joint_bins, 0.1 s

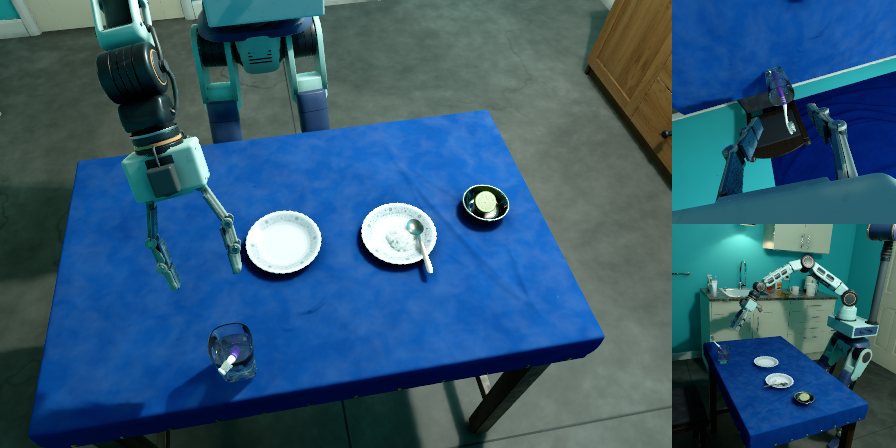R joints 35 54 35 75 158 -26 174, 768 -119 980, 55 12 -82, -8 99 10, 80. Torso joints 395. Camera 1176 15 1609, -58 9 -81, 17 99 -1

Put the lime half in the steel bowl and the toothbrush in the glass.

129 127 128 129 128 128 128 147 128
